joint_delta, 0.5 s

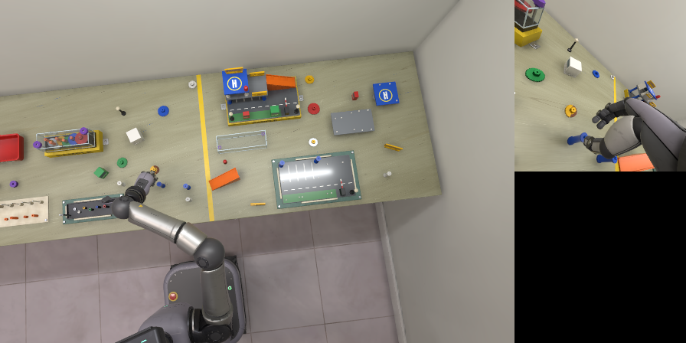R joints 128 11 66 80 -88 -81 88, 561 23 112, -1 0 -100, 91 -41 -1, 22, tips 13 22 104, 20 56 105, 5 57 105, -8 34 56. Torso joints 550. Base. Camera 353 -339 1319, 16 -2 -99, -14 -99 0

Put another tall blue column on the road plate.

R496532476547478531517509t500496500i500505500m500505500r500500499
